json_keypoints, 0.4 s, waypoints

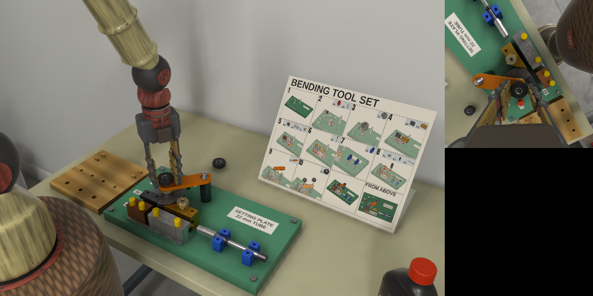R 407 76 127, 0 0 -100, -97 25 0, 39. Base. Camera -3 -655 754, 53 65 -55, 76 -65 -3
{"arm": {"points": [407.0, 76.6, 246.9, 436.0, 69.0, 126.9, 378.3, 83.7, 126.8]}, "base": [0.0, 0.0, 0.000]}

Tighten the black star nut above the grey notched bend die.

{"arm": {"points": [407.4, 77.8, 246.5, 429.3, 64.8, 126.5, 385.6, 89.8, 126.4]}}
